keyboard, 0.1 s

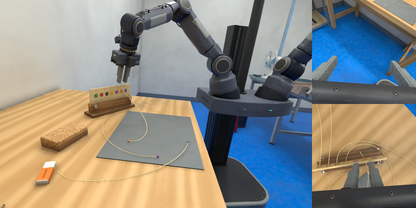R -134 146 751, -19 97 17, 70 1 71, 20. L 650 139 627, -69 60 -39, -55 -10 83, 110. Camera 1077, 2 31 95, 100 -7 0

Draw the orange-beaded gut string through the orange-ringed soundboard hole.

R> a7 f6 w6 q1
